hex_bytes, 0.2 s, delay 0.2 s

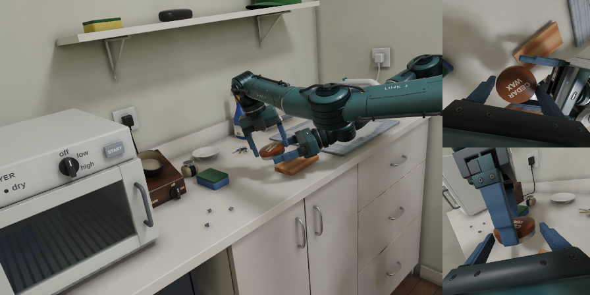R 111 396 958, -97 25 7, 7 0 100, 94. L 97 376 959, 26 96 -1, 96 -26 -13, 84. Camera 480, -5 35 94, 99 14 0

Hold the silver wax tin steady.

8008008008008008006B0800800800800800800587
